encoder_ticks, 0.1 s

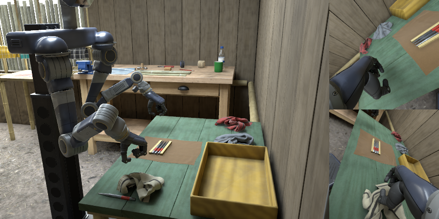R joints 34 19 -3 101 43 -114 -72, 407 -272 80, 0 0 -100, 48 88 0, 12, tips 17 28 106, 17 66 108, 6 43 74, -10 40 66, -21 39 59. L joints 58 -19 -35 133 6 -84 -27, 347 241 78, 0 1 -100, -100 0 0, 11, tips 17 -29 107, 17 -65 108, 6 -44 74, -10 -40 66, -21 -39 59. Torso joints 569. Base. Camera 776 -1149 580, -26 92 -30, 97 26 -2
2429,2268,2010,3193,2535,751,1232,12,17,28,106,17,66,108,6,43,74,-10,40,66,-21,39,59,2712,1837,1650,3563,2113,1088,1742,11,17,-29,107,17,-65,108,6,-44,74,-10,-40,66,-21,-39,59,569,0,0,2048

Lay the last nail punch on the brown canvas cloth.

2622,2337,1813,3126,2636,737,1184,12,17,28,106,18,66,108,6,44,73,-10,40,66,-21,39,59,2711,1836,1651,3563,2112,1089,1741,11,17,-28,106,18,-66,107,6,-44,74,-10,-40,66,-21,-39,59,569,0,0,2048
